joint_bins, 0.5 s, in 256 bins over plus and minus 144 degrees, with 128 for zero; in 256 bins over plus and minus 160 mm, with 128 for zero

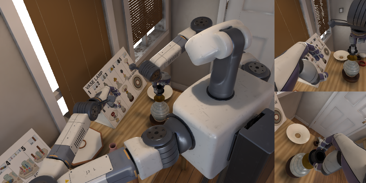R joints 97 19 -102 114 80 -115 163, 449 -97 250, 3 -1 -100, 34 -94 2, 31, tips 14 23 124, 23 69 125, 6 68 125, -10 43 56, -22 42 51. L joints 76 79 -79 131 94 -26 23, 445 145 333, 1 -58 -81, -83 45 -33, 43, tips 15 -18 124, 23 -76 126, 6 -76 125, -10 -40 66, -21 -39 60. Torso joints 770. Base. Camera -247 485 1066, 62 -40 -67, -61 -79 -9

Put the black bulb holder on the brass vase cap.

131 134 124 138 116 138 108 128 126 114 130 128 139 129 129 141 129 128 128 132 127 128 130 124 114 128 117 139 127 124 164 128 128 128 128 128 128 128 128 128 128 128 128 128 128 128 130 128 128 128
